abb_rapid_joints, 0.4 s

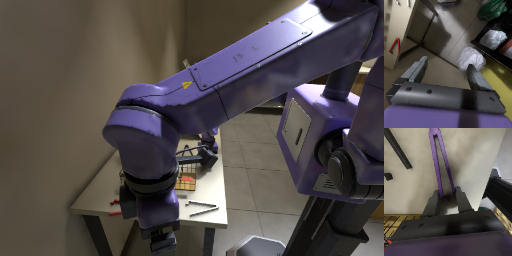R joints 97 41 55 112 -77 -71 -19, 429 -157 834, 0 0 -100, -94 -33 0, 38. L joints 170 11 -21 104 14 -73 32, 440 420 1138, 0 0 -100, -51 86 0, 94. Torso joints 786. Base. Camera 352 587 1440, 18 -86 -47, -98 -22 2
T_ROB_R: MoveAbsJ [96.7,41.3,55.3,111.6,-77.5,-70.6,-19.4], vmax, fine, tool0;
T_ROB_R: g_MoveTo 38.0;
T_ROB_L: MoveAbsJ [169.6,11.0,-21.2,103.9,13.6,-73.5,31.6], vmax, fine, tool0;
T_ROB_L: g_MoveTo 94.0;
Set_torso [786.2];
Set_base [0.0,0.0,0.0];

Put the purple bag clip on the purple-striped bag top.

T_ROB_R: g_MoveTo 30.6;
